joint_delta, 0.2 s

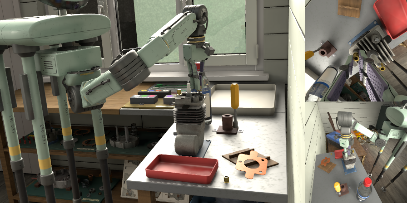R joints 19 109 -64 105 117 -109 -68, 554 260 237, 0 0 -100, -29 -96 0, 12. Torso joints 614. Base. Camera 1313 -813 536, -65 71 -26, 75 66 -8

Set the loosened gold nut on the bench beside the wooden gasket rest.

R506503499504503504211496 B500500500
